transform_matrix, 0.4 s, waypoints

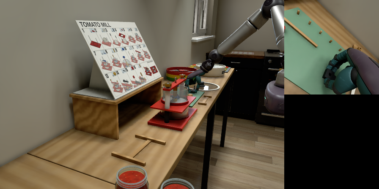R 532 -201 28, 0 0 -100, 99 11 0, 19, tips 15 29 124, 23 62 126, 6 63 126, -10 40 61, -21 40 56. Base. Camera 195 1102 395, 44 -85 -29, -89 -46 0
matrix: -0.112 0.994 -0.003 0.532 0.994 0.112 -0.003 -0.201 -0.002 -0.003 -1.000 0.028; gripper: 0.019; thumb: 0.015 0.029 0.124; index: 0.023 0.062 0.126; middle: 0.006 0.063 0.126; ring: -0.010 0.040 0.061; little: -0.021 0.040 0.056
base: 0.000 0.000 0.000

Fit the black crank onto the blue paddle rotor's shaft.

matrix: -0.098 0.995 -0.003 0.528 0.995 0.098 -0.002 -0.135 -0.002 -0.003 -1.000 0.093; gripper: 0.004; thumb: 0.017 0.046 0.120; index: 0.022 0.054 0.122; middle: 0.006 0.054 0.122; ring: -0.010 0.041 0.057; little: -0.021 0.040 0.053
